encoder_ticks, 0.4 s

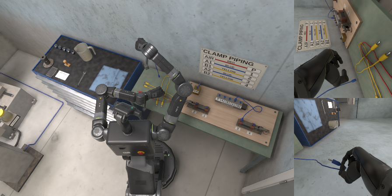R joints 142 29 -77 70 96 -80 -38, 528 -137 536, 72 -25 -64, 33 94 0, 0, tips 19 39 107, 20 52 109, 7 45 62, -10 44 56, -22 42 51. L joints 97 6 -89 115 35 -65 9, 424 -171 119, 78 -6 -62, 8 100 0, 11, tips 17 -29 106, 18 -65 107, 6 -44 74, -10 -40 66, -22 -40 59. Torso joints 234. Base. Camera -414 -349 1594, 46 16 -87, 3 -99 -16
3662,2378,1167,2842,3135,1134,1617,0,19,39,107,20,52,109,7,45,62,-10,44,56,-22,42,51,3149,2117,1034,3355,2445,1311,2151,11,17,-29,106,18,-65,107,6,-44,74,-10,-40,66,-22,-40,59,234,0,0,2048

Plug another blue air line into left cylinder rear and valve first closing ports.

3662,2378,1167,2842,3135,1134,1616,0,18,50,100,21,40,101,7,45,62,-10,43,56,-21,42,51,3149,2117,1034,3354,2445,1311,2151,11,17,-28,106,18,-65,107,6,-44,74,-10,-41,66,-21,-40,59,234,0,0,2048
